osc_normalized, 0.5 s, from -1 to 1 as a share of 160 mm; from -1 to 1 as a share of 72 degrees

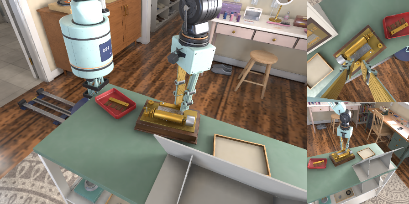R 760 -397 100, 0 0 -100, -77 64 0, 29. Base. Camera 872 -965 576, -28 71 -65, 91 41 4

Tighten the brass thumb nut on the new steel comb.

[0.000, 0.000, 0.000, 0.000, 0.001, 0.610, 0.67, 0.000, 0.000, 0.000]
